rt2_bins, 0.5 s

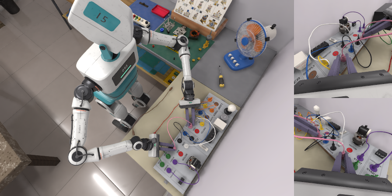R 589 -187 51, 71 41 -57, 51 -86 2, 12. L 616 12 54, 51 -65 -56, -79 -62 0, 22. Base. Camera 564 -332 1096, -26 31 -91, 84 54 -6

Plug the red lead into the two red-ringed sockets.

0 126 127 130 128 128 128 201 127 130 130 128 128 128 219 128 128 128
